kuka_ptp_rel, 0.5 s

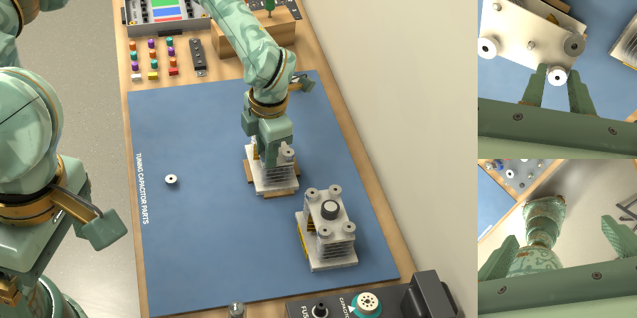R joints 137 47 -102 106 -101 127 -166, 385 -221 1308, 0 0 -100, 0 -100 0, 110. L joints 78 57 -89 99 107 -94 111, 456 316 961, 0 1 -100, 64 -77 0, 29. Torso joints 408. Base. Camera 663 -512 1864, -20 65 -73, 95 30 0

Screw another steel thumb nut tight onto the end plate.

L: PTP_REL {A1 -1.52, A2 0.06, A3 2.06, A4 -0.18, A5 -0.01, A6 -0.75, A7 -18.30}
L: GRIP(0.0)
